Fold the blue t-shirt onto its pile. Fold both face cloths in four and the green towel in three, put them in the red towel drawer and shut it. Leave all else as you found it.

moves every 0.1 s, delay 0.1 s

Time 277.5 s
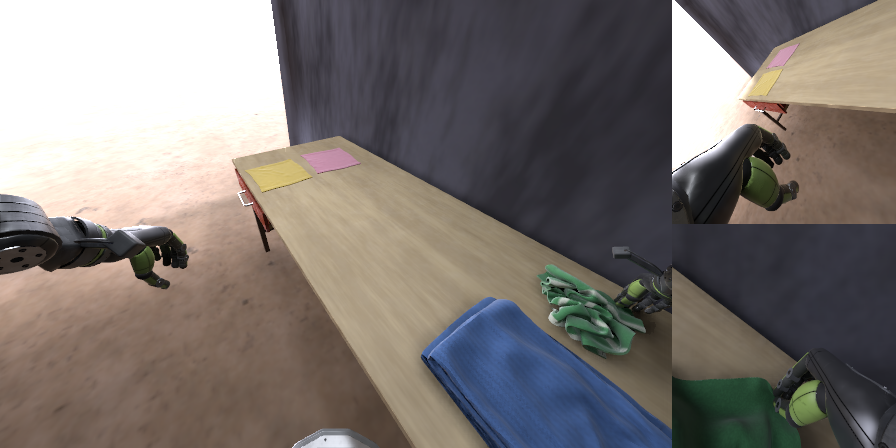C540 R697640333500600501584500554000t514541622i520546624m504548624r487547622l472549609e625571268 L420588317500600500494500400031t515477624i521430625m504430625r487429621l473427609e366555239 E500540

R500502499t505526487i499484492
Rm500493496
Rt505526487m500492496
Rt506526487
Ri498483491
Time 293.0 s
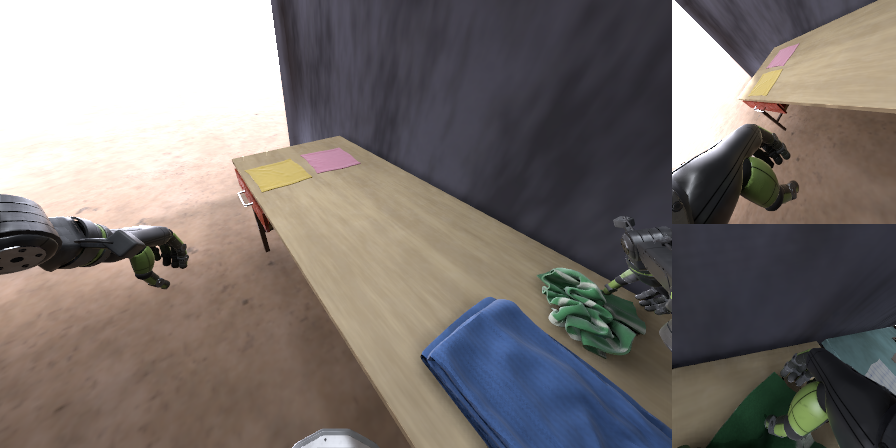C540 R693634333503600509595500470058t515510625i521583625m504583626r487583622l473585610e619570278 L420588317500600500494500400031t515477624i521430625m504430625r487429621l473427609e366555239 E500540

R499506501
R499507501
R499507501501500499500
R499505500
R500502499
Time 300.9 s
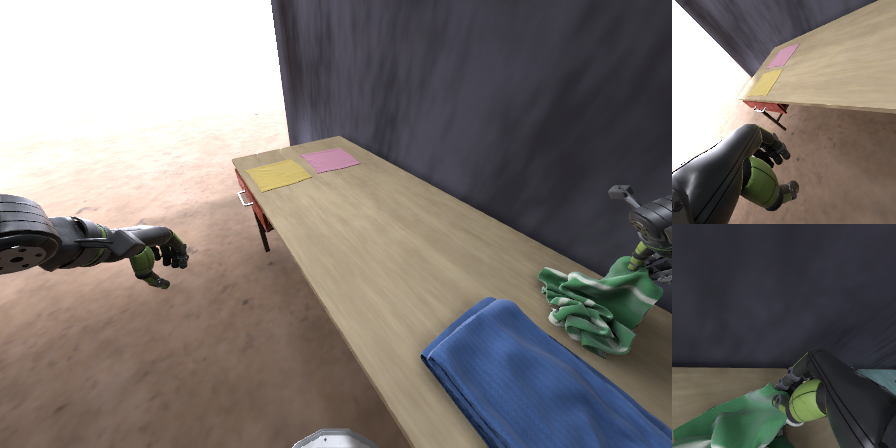C540 R679604334517598511598483495000t516537625i521552626m504550625r487547622l473549609e631559254 L420588317500600500494500400031t515477624i521430625m504430625r487429621l473427609e366555239 E500540

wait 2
R497494499500498499500
R495488500501497497500
R493482500501496495500
R491477500501494494500
R489472499501493493500
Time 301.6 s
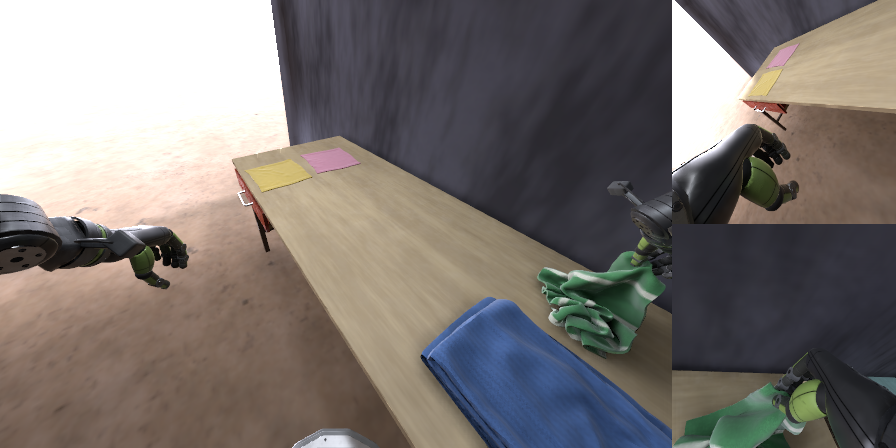C540 R676596334524596514597475502000t516537625i521552626m504550625r487547622l473549609e632558251 L420588317500600500494500400031t515477624i521430625m504430625r487429621l473427609e366555239 E500540

R487468499501492492500
R486466500502492492500
R486467500502492491500
R487467500501492491500
R487467500501492492500
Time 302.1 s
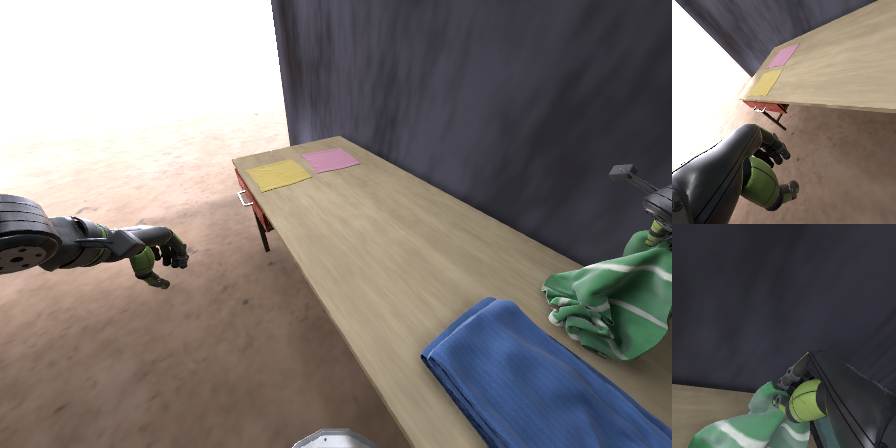C540 R670578335537591521590460516000t516538624i521552626m504550625r487547622l473549609e633556245 L420588317500600500494500400031t515477624i521430625m504430625r487429621l473427609e366555239 E500540

R487467500502492492500
R487467500502491491500
R486467501501491491500i497477489
R487467501501492491500
R487468503501494492500
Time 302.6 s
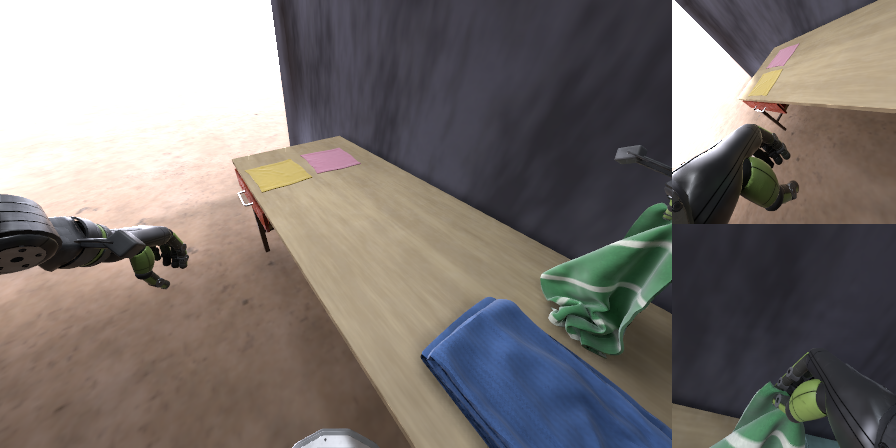C540 R664562335546584529580446527000t517538624i522552626m504550625r487547622l473549609e634555242 L420588317500600500494500400031t515477624i521430625m504430625r487429621l473427609e366555239 E500540

R486468504502495493500
R485468505502496493500
R485468506501497493500
R485468507501497494500
R486468507501497494500e497494513
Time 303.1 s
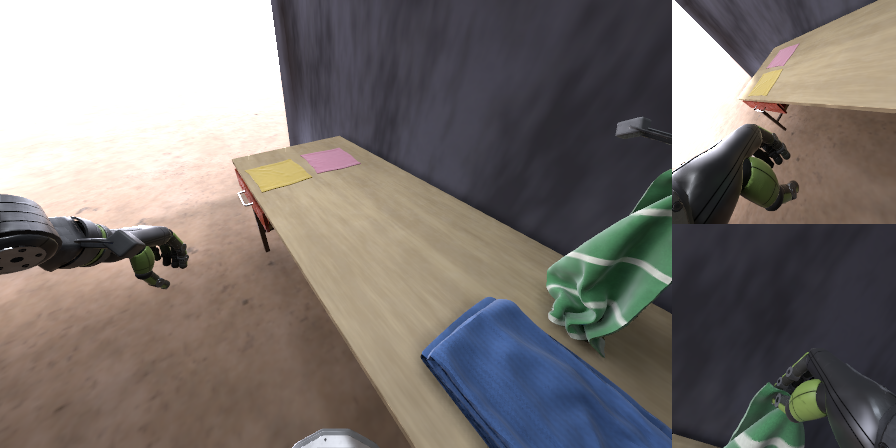C540 R657545339554577534570436531000t517538624i523552626m504550625r487547622l473549609e633554247 L420588317500600500494500400031t515477624i521430625m504430625r487429621l473427609e366555239 E500540

R486468507501498494500e496492514
R486469507501498494500
R486469506502497493500
R485468506502497493500
R485469507501498494500
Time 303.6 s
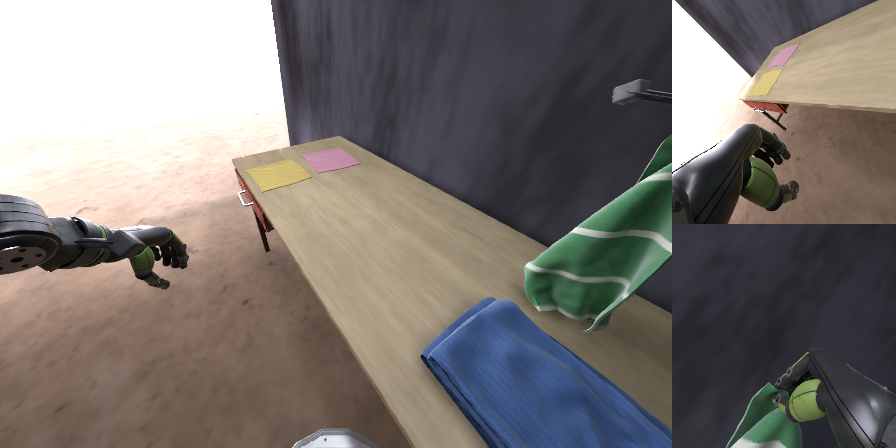C540 R649526343562568539560427533000t518538624i523552626m504550625r487547622l473549609e631550255 L420588317500600500494500400031t515477624i521430625m504430625r487429621l473427609e366555239 E500540

R485469508501498494500
R484470509502497494500
R483471510502496494500i496477489
R482473511502495495500
R482474512502494496500
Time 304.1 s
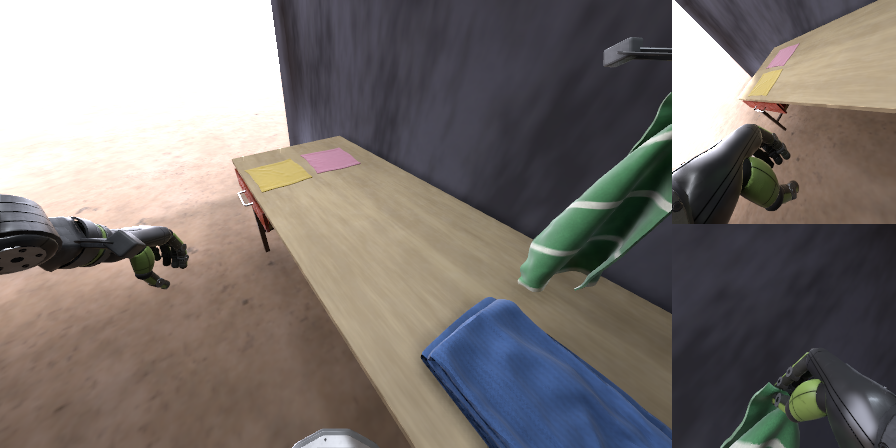C540 R641512349565561545551421535000t517539624i522553626m504550625r487547622l473549609e627546264 L420588317500600500494500400031t515477624i521430625m504430625r487429621l473427609e366555239 E500540

R481475513502493497500e493489512
R481477515502492498500
R481477515503492498500
R480477515503493498500
R479477515503493498500
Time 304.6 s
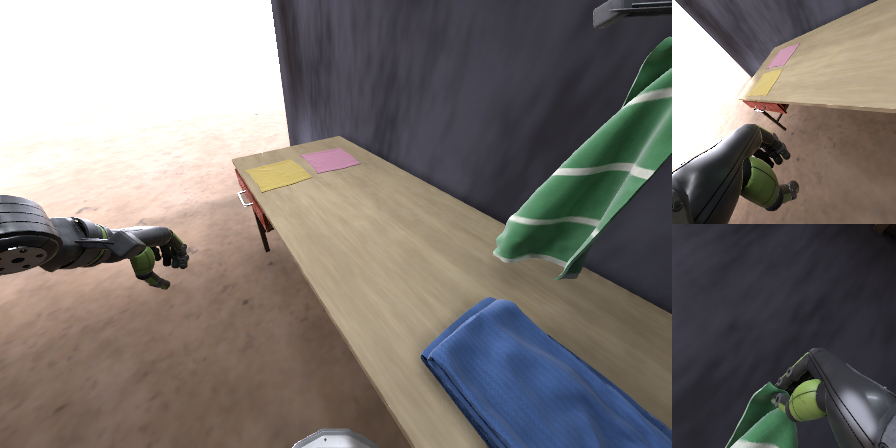C540 R629498359560556557542417538000t517539624i522553626m504550625r487547622l473549609e622541272 L420589317500600500494500400031t515477624i521430625m504430625r487429621l473427609e366555239 E500540

R480477515502492497500
R480477515502492497500
R481477514502493498500
R483480513502493498500
R485483510502494498500
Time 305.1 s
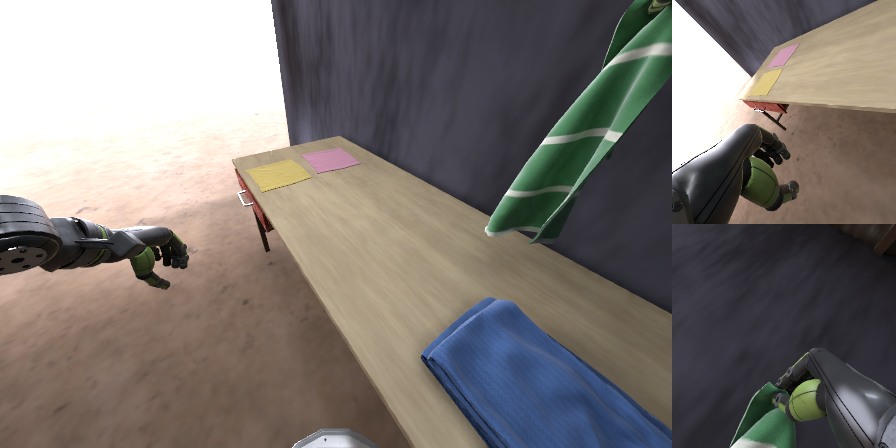C540 R620488367555553565533415541000t518539624i522553626m504549625r487547622l473549609e616536279 L420589317500600500494500400031t515477624i521430625m504430625r487429621l473427609e366555238 E500540

R489487507502496499500e494492504
R492490505502497499500
hold
R499498499
hold
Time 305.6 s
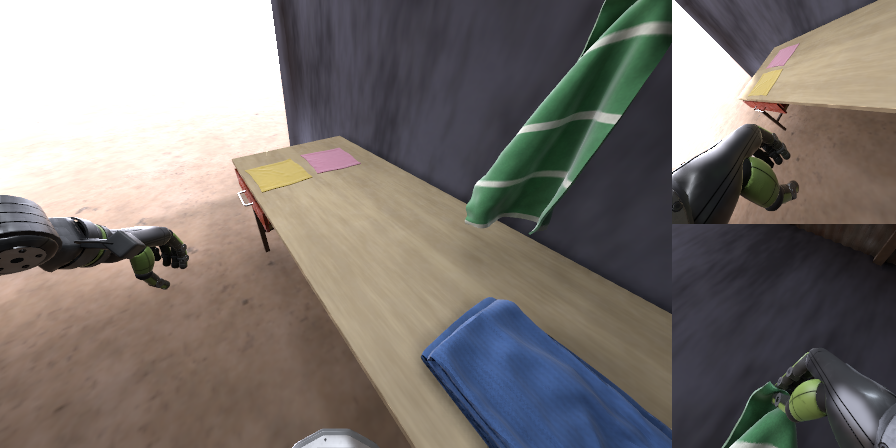C540 R616484370552550569530414540000t518539624i522553626m504549625r487547622l473549609e614533281 L420589317500600500494500400031t515477624i521430625m504430625r487429621l473427609e366555238 E500540

hold
hold
hold
R501499498
hold
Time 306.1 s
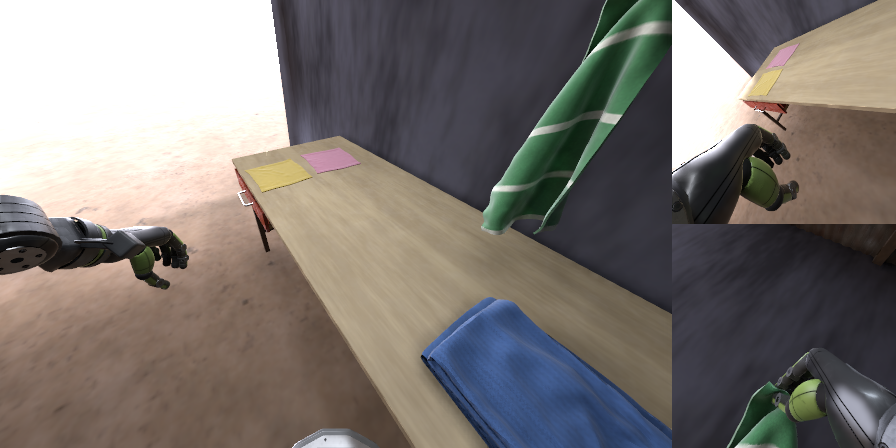C540 R616484370552550569530414540000t518539624i522553626m504549625r487547622l473549609e614533281 L420589317500600500494500400031t515477624i521430625m504430625r487429621l473427609e366555238 E500540

hold
hold
hold
hold
hold
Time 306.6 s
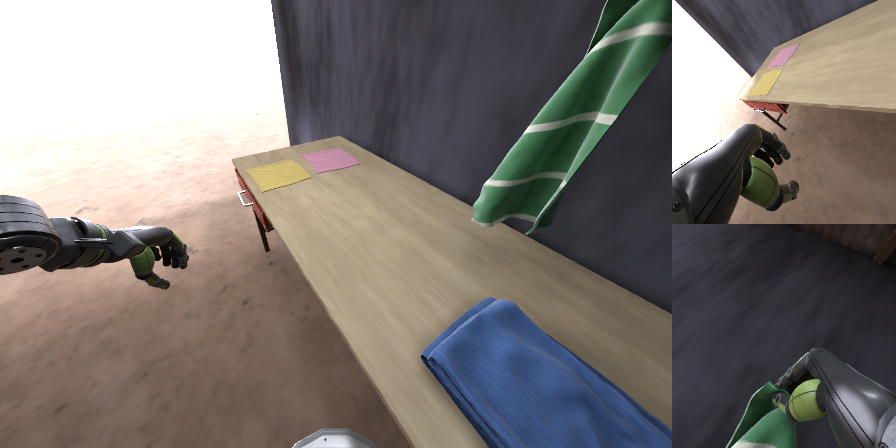C540 R616484370552550569530414540000t518539624i522553626m504549625r487547622l473549609e615533281 L420589317500600500494500400031t515477624i521430625m504430625r487429621l473427609e366555238 E500540

hold
hold
hold
hold
hold
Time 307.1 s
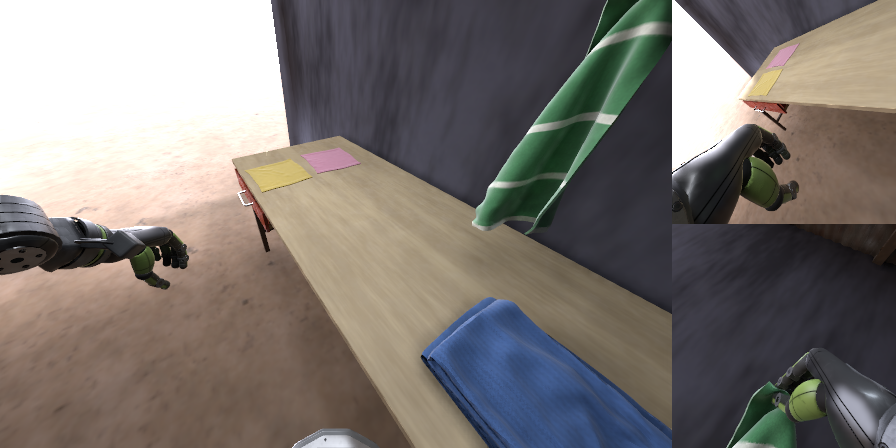C540 R616484370552550569530414540000t518539624i522553626m504549625r487547622l473549609e615533281 L420589317500600500494500400031t515477624i521430625m504430625r487429621l473427609e366555238 E500540

hold
hold
hold
hold
hold
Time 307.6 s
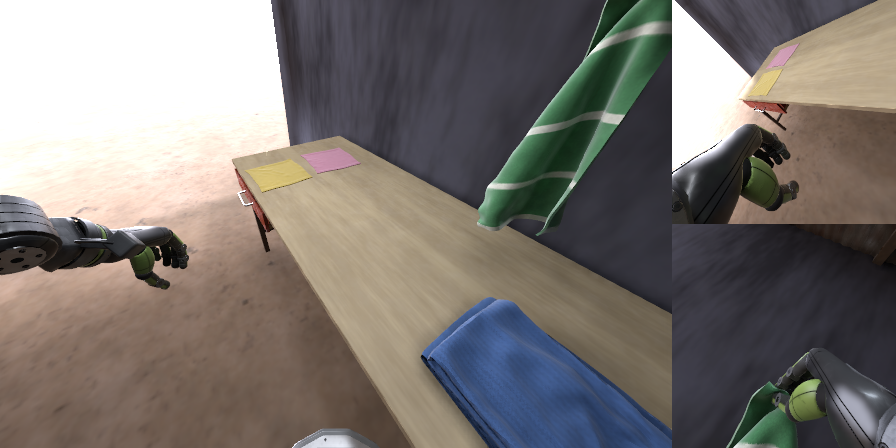C540 R616484370552550569530414540000t518539624i522553626m504549625r487547622l473549609e615533281 L420589317500600500494500400031t515477624i521430625m504430625r487429621l473427609e366555238 E500540

hold
hold
hold
hold
hold
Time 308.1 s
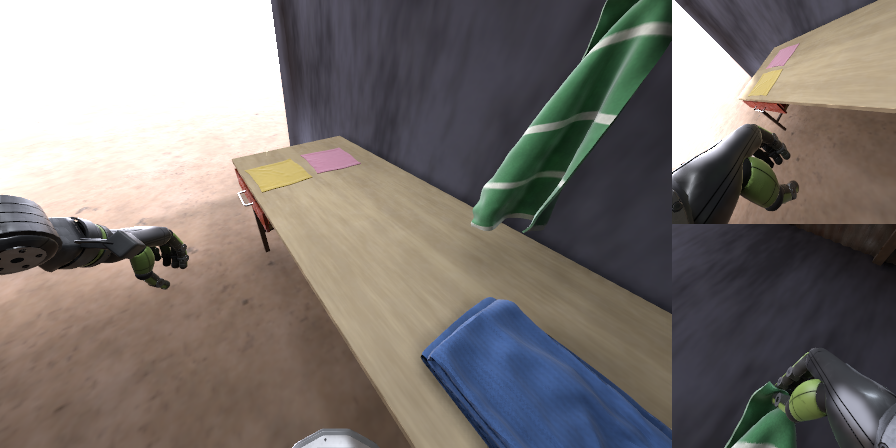C540 R616484370552550569530414540000t518539624i522553626m504549625r487547622l473549609e615533281 L420589317500600500494500400031t515477624i521430625m504430625r487429621l473427609e366555238 E500540

hold
hold
hold
hold
hold
